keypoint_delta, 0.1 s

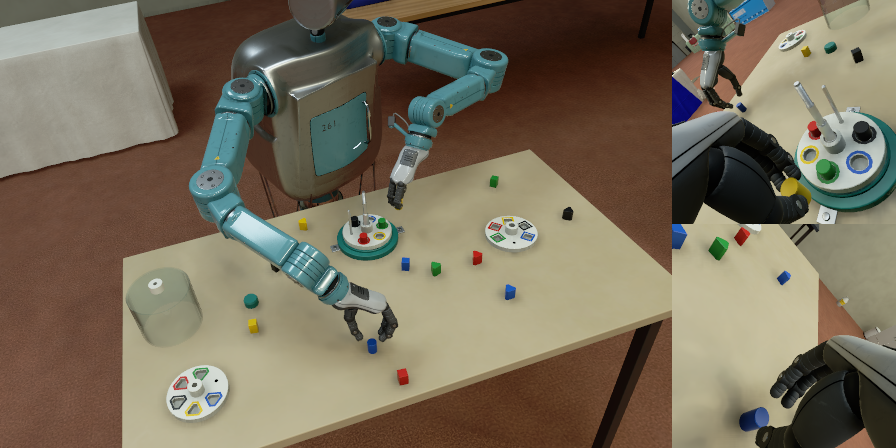R -22 887 715, 1 99 -13, 100 0 4, 30, tips 15 25 124, 24 69 125, 7 69 126. L 68 840 1087, -12 99 6, 40 -1 92, 13, tips 15 -32 124, 24 -60 125, 6 -60 125. Base. Camera 941, -7 64 77, 99 10 0

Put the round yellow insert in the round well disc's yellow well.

Rt500501500i500500500m500500500 L464506463496500490503500516t500491498i500503499m500505498
